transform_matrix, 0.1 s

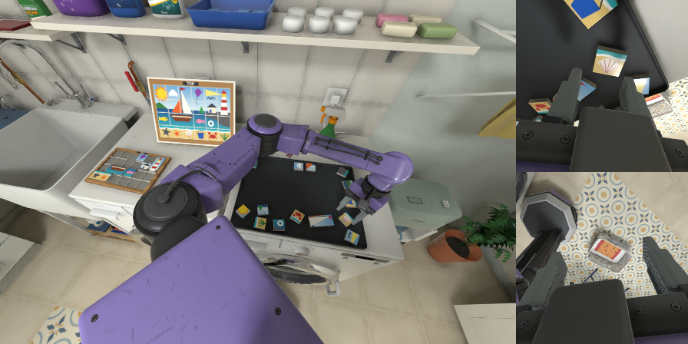R 258 -562 463, 0 0 -100, 0 -100 0, 94. L 492 62 52, -22 2 -98, -9 -100 0, 48. Base. Head 50 52. Camera 98 56 609, 39 47 -79, 77 -64 0
right matrix: 1.000 0.001 0.000 0.258 0.001 -1.000 -0.001 -0.562 0.000 0.001 -1.000 0.463; gripper: 0.094
left matrix: 0.972 -0.088 -0.216 0.492 -0.085 -0.996 0.020 0.062 -0.217 -0.001 -0.976 0.052; gripper: 0.048
base: 0.000 0.000 0.000
head: 0.877 0.915

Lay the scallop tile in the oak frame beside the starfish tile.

right matrix: 1.000 0.001 0.000 0.258 0.001 -1.000 -0.001 -0.561 0.000 0.001 -1.000 0.464
left matrix: 0.971 -0.115 -0.209 0.495 -0.112 -0.993 0.025 0.054 -0.211 -0.001 -0.978 0.050
head: 0.875 0.915
